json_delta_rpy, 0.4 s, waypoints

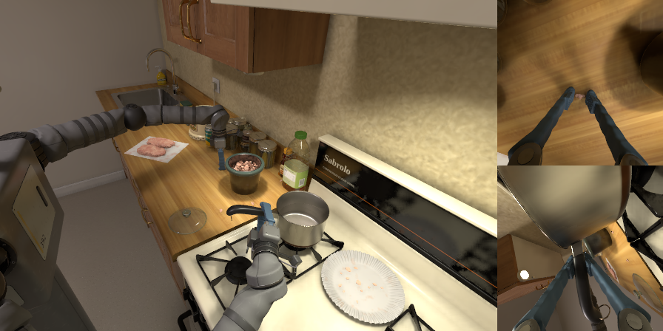R 660 -107 152, 45 89 -6, -29 8 -95, 11. L 696 375 15, 3 -1 -100, -34 -94 0, 24. Camera 355 -624 704, 36 75 -55, 91 -42 2

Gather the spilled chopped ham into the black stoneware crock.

{"right": {"position": {"x": 0.1, "y": 0.1, "z": 1.0}, "rotation": {"roll": -0.3, "pitch": -0.7, "yaw": 0.0}, "grip": 0.00}, "left": {"position": {"x": -0.1, "y": -1.2, "z": -1.8}, "rotation": {"roll": -0.1, "pitch": 0.1, "yaw": 0.0}, "grip": 0.03}}
